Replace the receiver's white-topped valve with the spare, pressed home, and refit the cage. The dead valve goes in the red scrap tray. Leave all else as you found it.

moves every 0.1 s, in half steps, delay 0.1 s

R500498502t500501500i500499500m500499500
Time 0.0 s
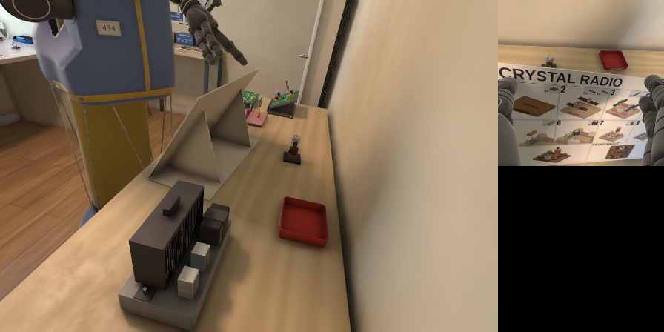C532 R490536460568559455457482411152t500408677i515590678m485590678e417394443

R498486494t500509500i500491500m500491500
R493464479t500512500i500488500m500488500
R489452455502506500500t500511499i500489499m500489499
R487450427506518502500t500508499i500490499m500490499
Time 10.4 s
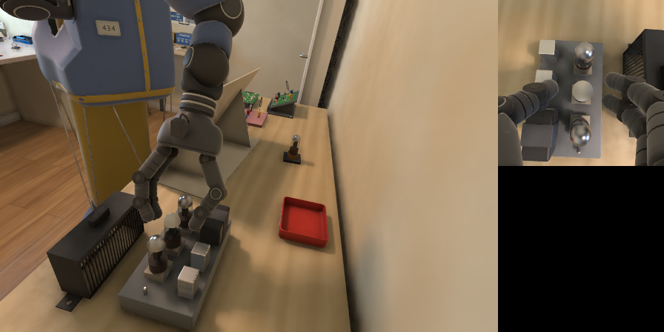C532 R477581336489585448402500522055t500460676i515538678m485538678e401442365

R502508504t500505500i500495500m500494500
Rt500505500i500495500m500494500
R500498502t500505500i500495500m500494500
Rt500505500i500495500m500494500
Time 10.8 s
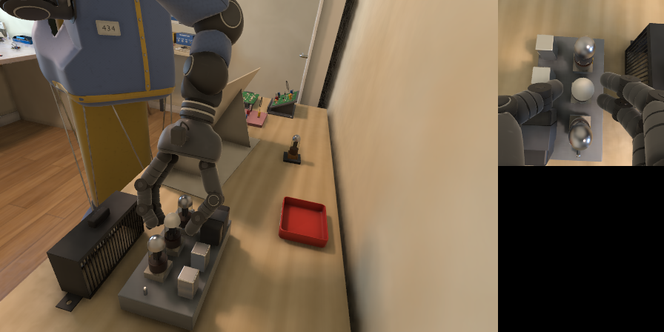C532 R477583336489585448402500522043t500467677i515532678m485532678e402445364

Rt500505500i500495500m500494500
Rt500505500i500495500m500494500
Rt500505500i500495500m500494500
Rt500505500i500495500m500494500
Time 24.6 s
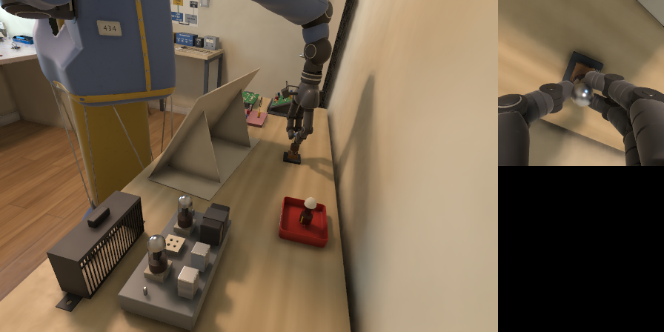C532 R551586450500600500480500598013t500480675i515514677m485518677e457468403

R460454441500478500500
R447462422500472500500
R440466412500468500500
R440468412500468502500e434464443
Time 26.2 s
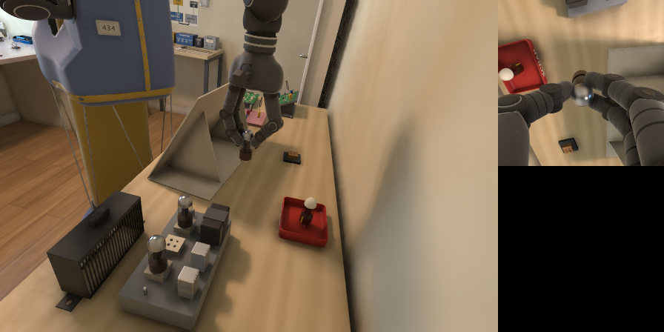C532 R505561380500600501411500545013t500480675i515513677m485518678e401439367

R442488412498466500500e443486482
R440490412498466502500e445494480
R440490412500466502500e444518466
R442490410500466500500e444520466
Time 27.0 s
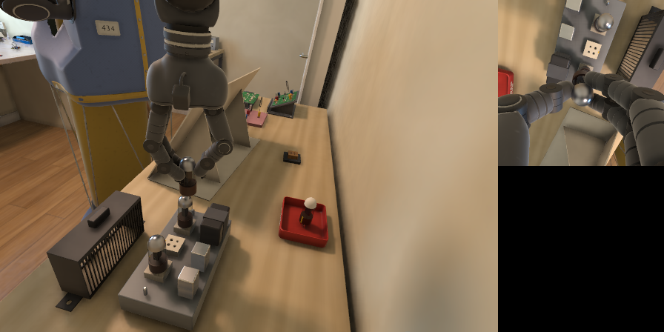C532 R480560341500600501400500495013t500480675i515513677m485518678e375440356

R486562477498494500500
R493560491e502550474
R496548500e502554474
R498532502e503544480
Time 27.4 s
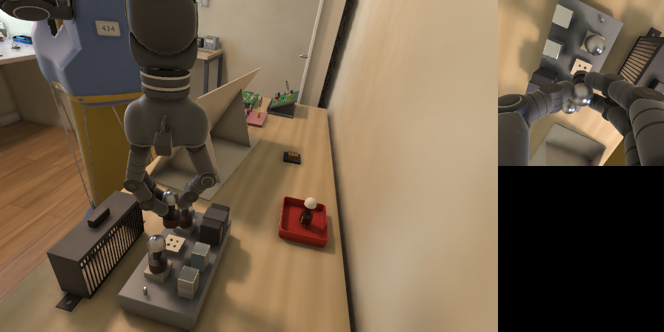C532 R476573335500600500401500488013t500480675i515513677m485518678e373449351

R500514502e503528488
hold
hold
hold
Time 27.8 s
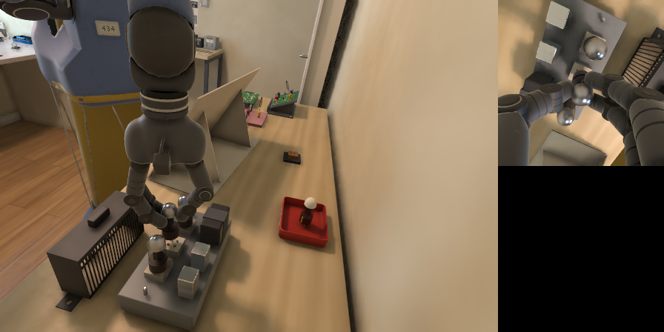C532 R476578334500600500401500488013t500480675i515513677m485518678e372454348

hold
Rm500472487
R502494504
hold
R502496504
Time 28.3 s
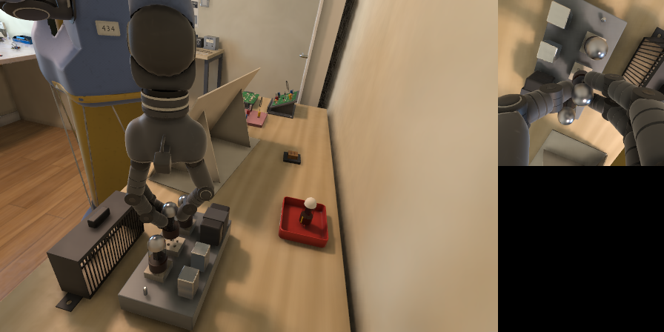C532 R476577334500600500401500488013t500480675i515513677m485518677e372454348

hold
hold
R502504502
R504512502500500502500
R504514502
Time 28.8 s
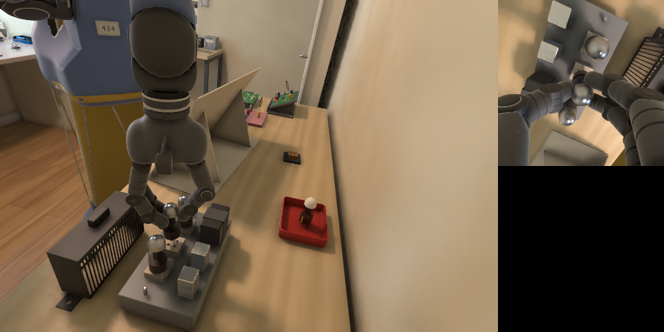C532 R476579335500600500401500488013t500480675i515513677m485518677e373455348

R502510502
R500508502
R498506502
R500506504
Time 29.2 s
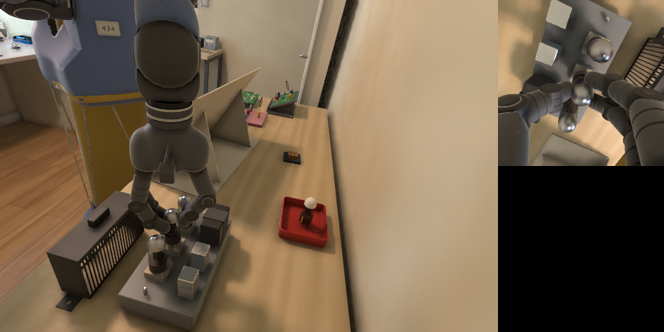C532 R477581334499600500401499488013t500480675i515513677m485518677e375456348

R500510504
hold
R500508502
hold
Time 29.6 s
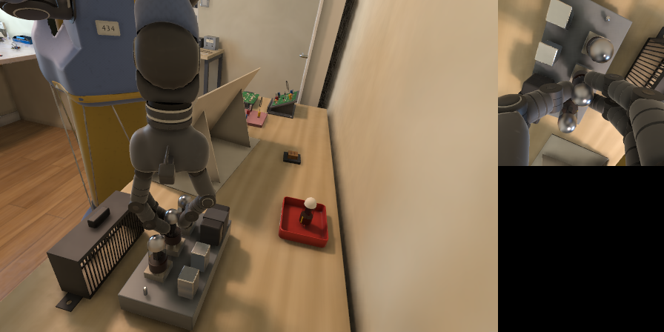C532 R477581334499600500401499488013t500480675i515513677m485518677e375457348

hold
R500506504500498500500
R500506504500496500500
R500506502500494500500
hold
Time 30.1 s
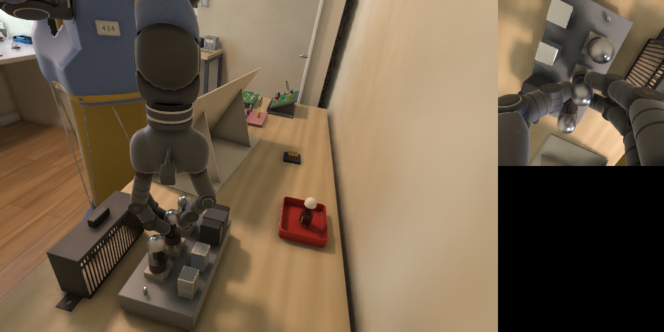C532 R477582334499600500401499486013t500480675i515513677m485518677e375457348

hold
hold
R500504504
R500508504t500530485i500478491m500472486
R500512504
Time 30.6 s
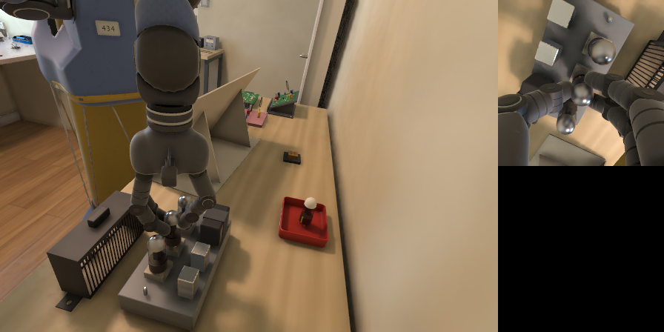C532 R477582334499600500401499485013t500480675i515513677m485518677e375457348

R500514502
R500516502
R498520504
R498522504t500531484i500476488m500475489
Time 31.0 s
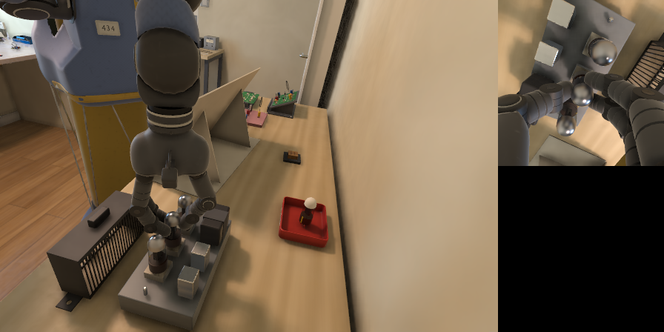C532 R477583334499600500401499485013t500480675i515513677m485518677e375457348

R500498502
hold
hold
R500498504
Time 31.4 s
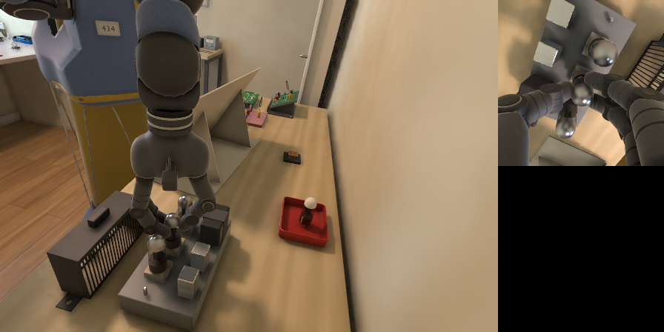C532 R477584334499600500401499485013t500480675i515513677m485518677e375458348

hold
hold
R500496504
R500494504
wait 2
Rt500516493i500487495m500486495
Rt500499500i500499500m500499500
Rt500499500i500501500m500501500
Rt500498500i500503500m500503500
Rt500498500i500504500m500504500
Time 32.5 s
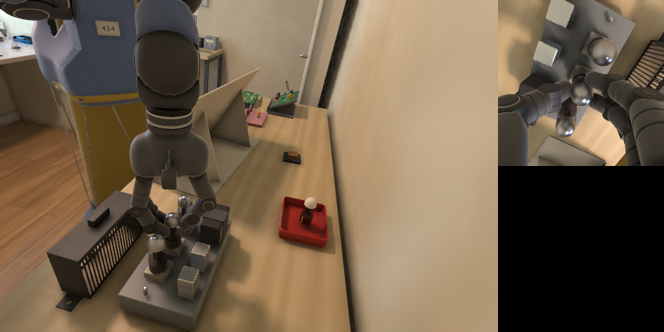C532 R477583334499600500401499485016t500478675i515514678m485519678e375457348

Rt500492500i500513500m500508500
Rt500488501i500518500m500511500
Rt500492501i500514500m500508500
Ri500506500
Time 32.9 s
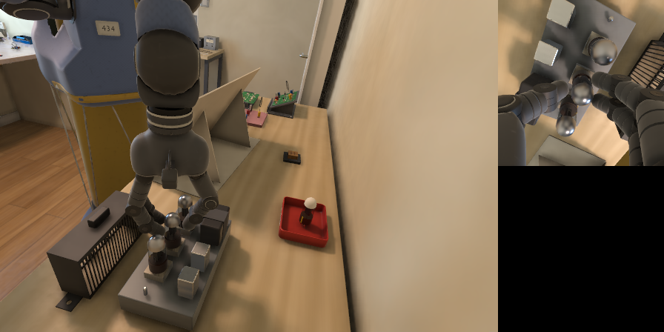C532 R477583335499600500401499485033t500471676i515526678m485527678e375457348

hold
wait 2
R500474502t500491500i500509500m500509500
R498452504498502500500t500483500i500517500m500518500
R488442505494504500500t500479500i500521500m500522500
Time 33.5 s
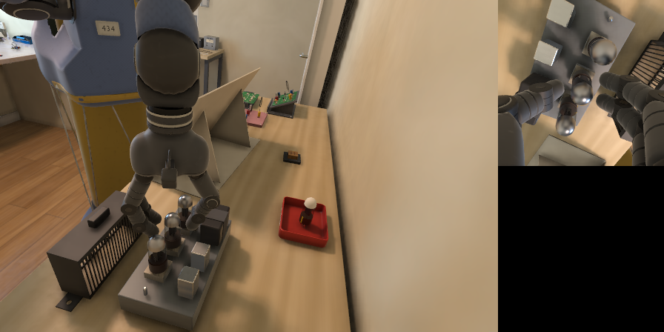C532 R477582334499600500401499485045t500465676i515533678m485533678e375457348

R472452506486508499500
R443470508472518498500t500492500
R419490512460528497500m500503500
R409504514456532499500e471474508
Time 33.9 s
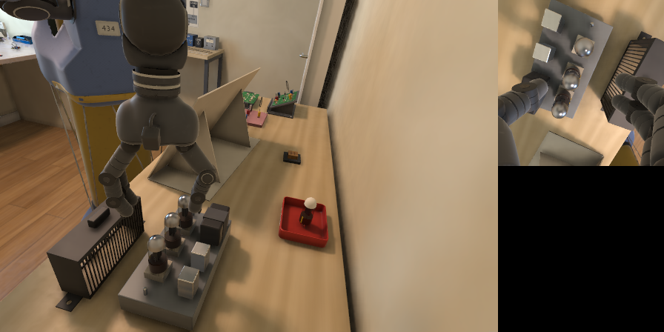C532 R470572335500599489400499492085t500445676i515553678m485554678e367450349

R417510512456530503500e505474514
R431512511460526505500e529482514
R443512510466522506500e541486515
R457512507475516506500e543486515
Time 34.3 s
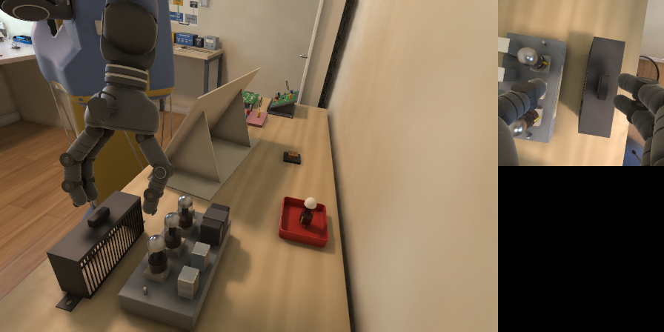C532 R452574336495591459401501514087t500445677i515554678m485554678e364444352

R470508506484512505500e541486517
R486502505e525490512
R496498504
hold
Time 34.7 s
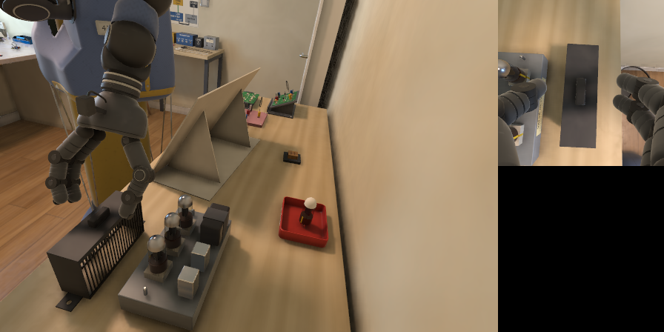C532 R445576336489585448403501522087t500445677i515554678m485554678e371440355

hold
R500520502t500504500i500495500m500496500
R500542502t500512500i500488500m500488500
R500552502498500502500t500512500i500488500m500488500
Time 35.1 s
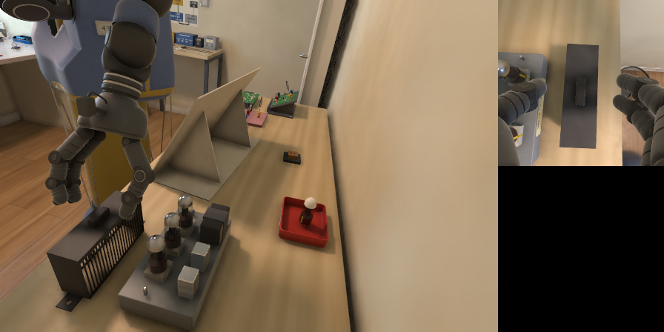C532 R445577336488585448403500523086t500445677i515553678m485554678e372441355

R500550502t500512500i500488500m500488500
R500540502t500512500i500488500m500488500
R500526504t500507500i500494500m500493500
R500510504t500505499i500496500m500496499
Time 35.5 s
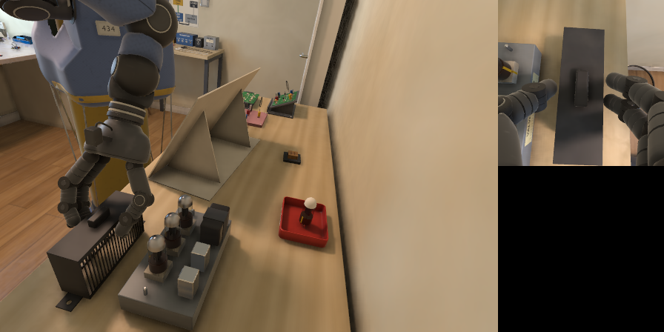C532 R445588336487584448403499523056t500460677i515539678m485539678e377448352

R500502504t500511497i500492498m500492498
Rt500519495i500486497m500486497
Rt500519495i500485497m500486497
Rt500520495i500484497m500485497
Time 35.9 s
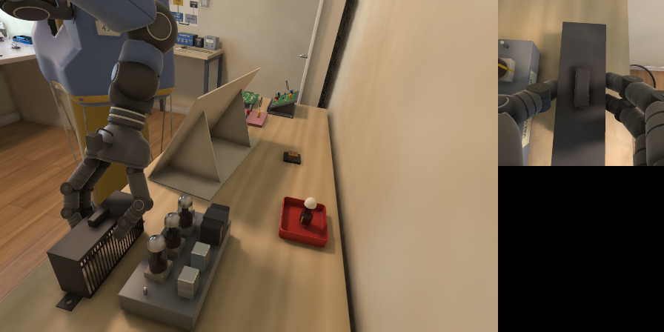C532 R445590336488584448403500523048t500464676i515535678m485535678e377450352

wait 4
R502470502e490484505
R502440502e479466511
R506410504e469452516
R510394505e468446522
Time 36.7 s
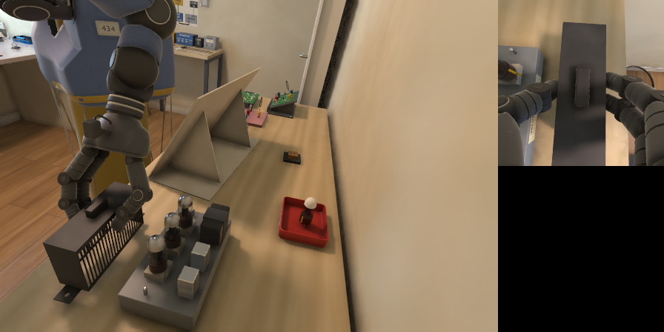C532 R445582336488584448403500522048t500465676i515535678m485536678e375446353

R516388503e474444526
R528392502e493430544
R554410502e528430556
R580428502500500500500e555454550
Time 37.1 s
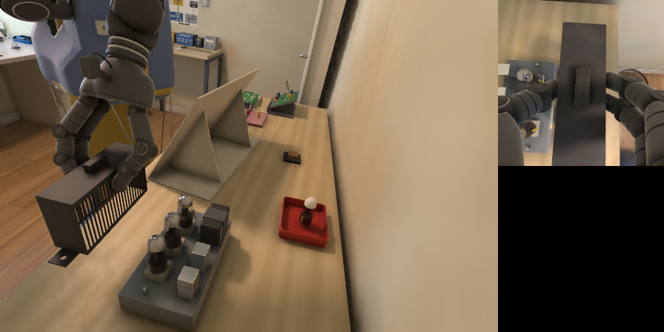C532 R450560336488584448403500522048t500465676i515535678m485536678e371432361

R598454503e570486533
R598478501e575508521
R582502500498500498500e569520513
R560520500
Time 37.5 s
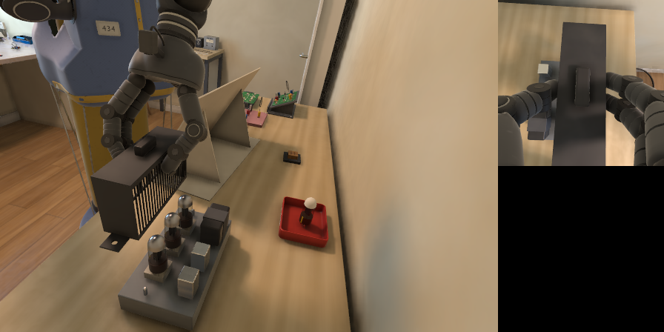C532 R470553336488585448403500523048t500465676i515535678m485536678e385426369

R532546502
R512566503
R502572502
R500566504e523540482
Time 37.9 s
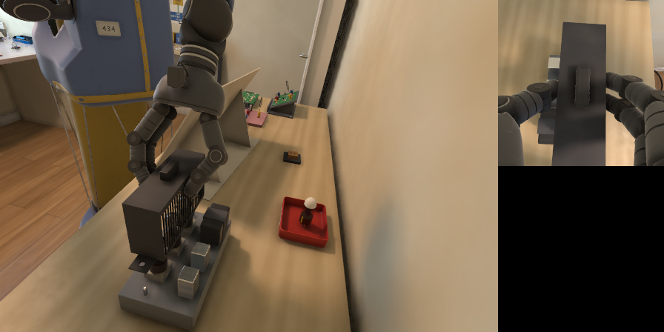C532 R477564335488584448403500523048t500465676i515535678m485536678e395433369

R500548506e519530487
R500528504e513522491
R500512504
hold
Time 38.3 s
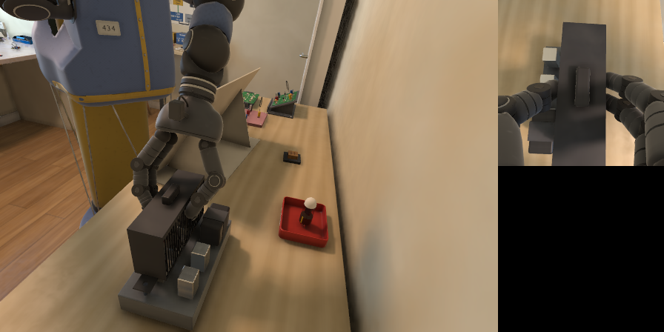C532 R477574336488584448403501523048t500465676i515535678m485536678e399438366

hold
R500496502
R500502502
R500506504
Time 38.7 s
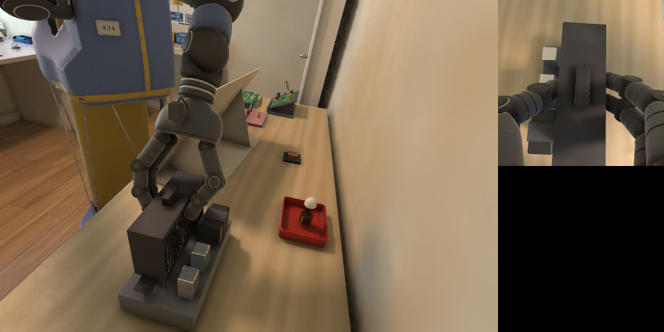C532 R477574336489584448403501522048t500465676i515535678m485536678e399439366

R500508504498500502500
R500508504
R502508504
R500508502
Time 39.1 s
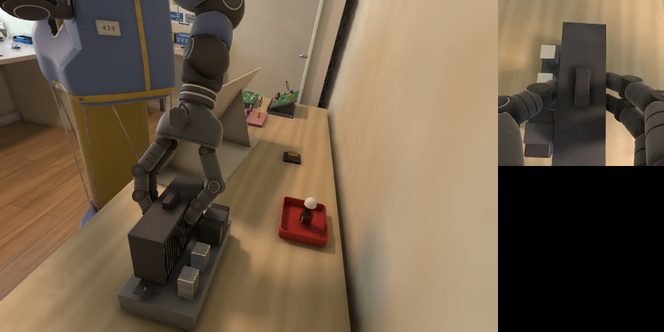C532 R477577336488584447403500522048t500465676i515535678m485536678e400440366

R500508502
R500508502
R500508504
R500506504
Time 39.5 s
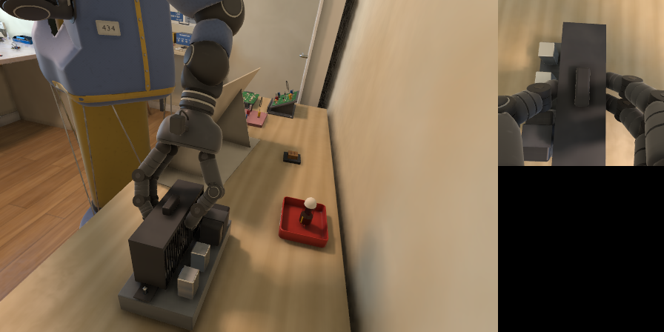C532 R477579336488584447403500523048t500465676i515535678m485536678e401442365

hold
R500496502
hold
hold
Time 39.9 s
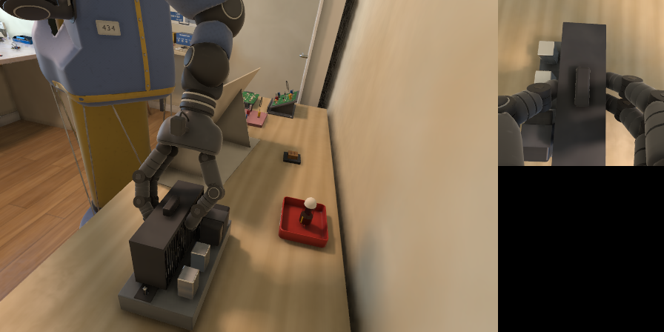C532 R477580336488584447403500522048t500465676i515535678m485536678e402442365

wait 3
R500498504t500511498i500491498m500491499
R500500504t500501500i500499500m500499500
R500498504t500499500i500501500m500501500
R500494502t500498500i500503500m500503500
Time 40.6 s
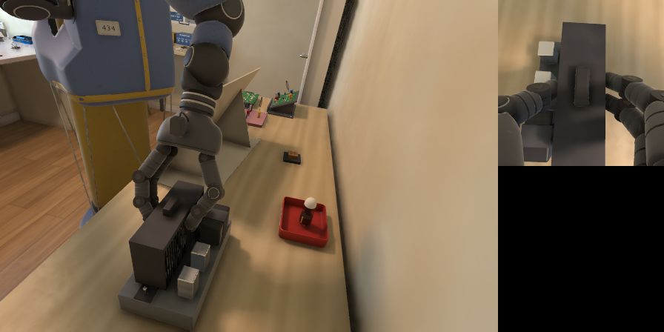C532 R477580336488584447403500522049t500463677i515535678m485536678e401442365

R500474502t500497500i500504500m500504500
R500448504t500493500i500507500m500507500
R501422516t500488500i500511500m500510500
R504410528i500509500
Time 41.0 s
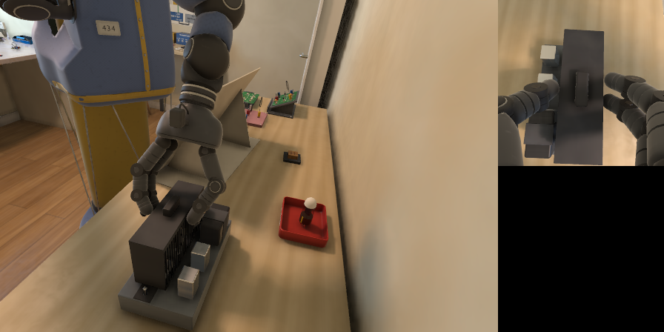C532 R477575336488584447403500522058t500459677i515540678m485540678e399440366

R511410543t500494500e501434548
R512422553e513426567
R512434551e512444553
R509448541m500501500e504470530
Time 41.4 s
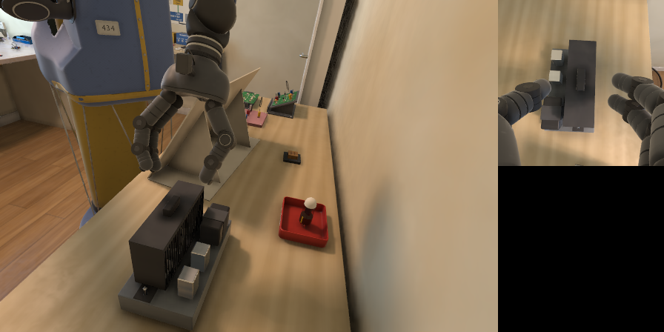C532 R478557343489584447403501522075t500450677i515548678m485548678e398425376

R506464527
R503478520
R503486512
hold
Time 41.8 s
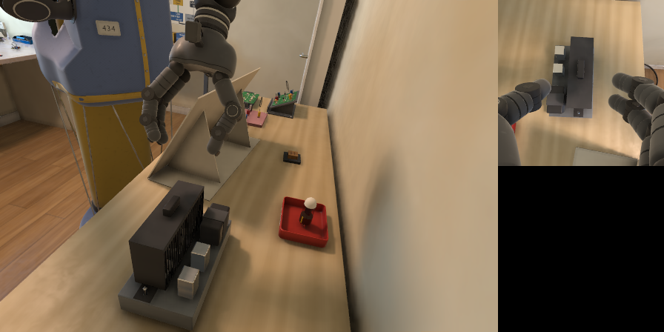C532 R479549350488584447403500522076t500450677i515548678m485548678e398420381

hold
hold
hold
hold
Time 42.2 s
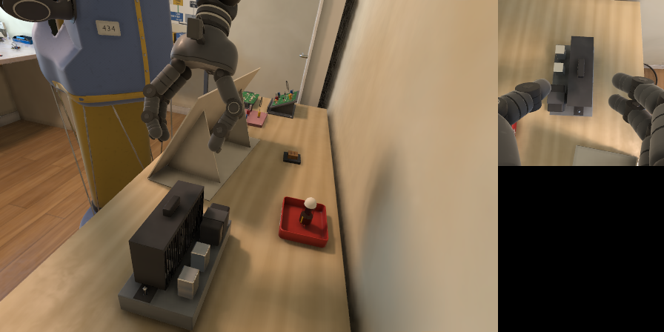C532 R480548350488584447403500522076t500450677i515548678m485548678e398420382

hold
hold
hold
hold
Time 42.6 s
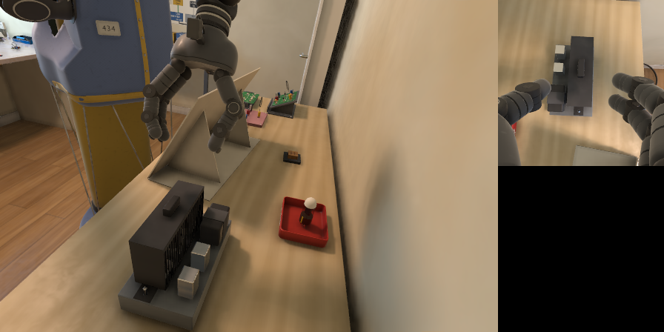C532 R480548350488584447403500522076t500450677i515548678m485548678e398420382

hold
hold
hold
hold
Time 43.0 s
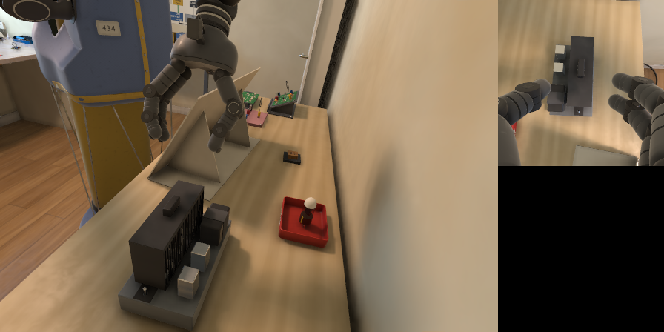C532 R480548350488584447403500522076t500450677i515548678m485548678e398420382

done
